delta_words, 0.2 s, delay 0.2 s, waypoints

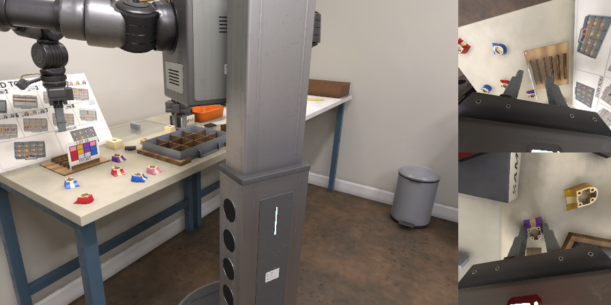R -218 406 1481, 0 100 1, 98 0 -18, 32. L -512 274 1011, 0 100 0, -49 0 87, 46. Base. Camera 425, 0 33 94, 100 -1 0

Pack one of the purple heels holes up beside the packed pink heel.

R up 14 ccw 1 close 6 L right 0 tipaway 0
